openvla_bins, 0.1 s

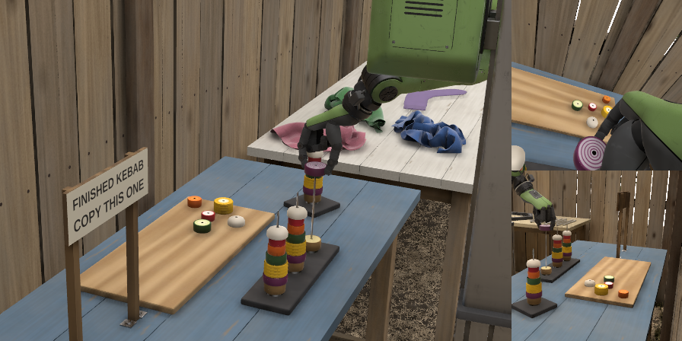R 124 -11 1754, -16 97 19, -79 -24 57, 26, tips 15 17 124, 15 73 125, 7 45 63, -10 43 56. Base. Camera 802, 3 -94 -35

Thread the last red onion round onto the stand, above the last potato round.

128 130 129 128 130 129 30 128 128 128 128 128 128 128 128 128 128 128 128 128 128 128
